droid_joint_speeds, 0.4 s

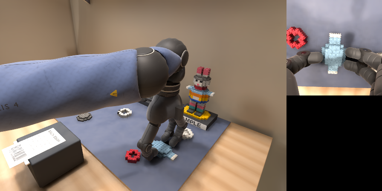R joints 15 1 25 85 -30 -100 7, 725 -436 15, -1 0 -100, 100 -4 -1, 44, tips 0 -35 159, 15 31 160, -15 31 160. Torso joints 926. Base. Camera 417 -638 356, 67 60 -43, 68 -74 2

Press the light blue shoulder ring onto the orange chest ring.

[0.03, -0.03, -0.01, 0.05, 0.01, -0.08, 0.00, 0.81, 0.000, 0.003, -0.003, 0.000, -0.002, -0.003, 0.000, 0.000, 0.000, 0.000, 0.000, 0.000, 0.000]
